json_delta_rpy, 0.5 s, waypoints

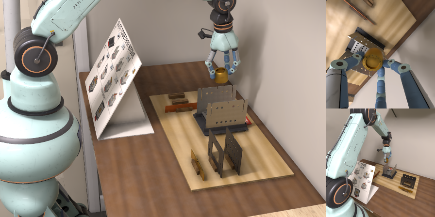R 595 -15 1009, 16 -1 -99, 99 3 16, 33, tips 0 -51 149, 9 7 147, -9 7 146. Base. Camera -74 -1288 1697, 28 81 -51, 95 -32 1

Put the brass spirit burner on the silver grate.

{"arm": {"position": {"x": -10.8, "y": -51.6, "z": -46.1}, "rotation": {"roll": 0.4, "pitch": 9.3, "yaw": -6.7}, "grip": 0.13, "thumb": {"thumb_x": 0.0, "thumb_y": 8.2, "thumb_z": 0.2}, "index": {"index_x": -0.9, "index_y": -4.9, "index_z": -1.6}, "middle": {"middle_x": 0.5, "middle_y": -4.1, "middle_z": -0.5}}}
